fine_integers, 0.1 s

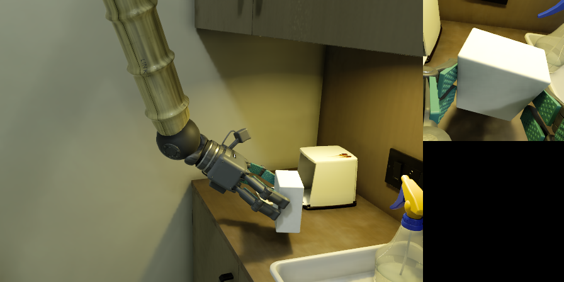R 730 -517 103, 36 -77 -53, -91 -42 -1, 82. Camera 51 -727 456, 84 44 -32, 47 -88 1
73015,-51750,10335,19976,-12758,11144,8168

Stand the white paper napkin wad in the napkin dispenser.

74897,-51026,10993,20265,-12501,11113,8088
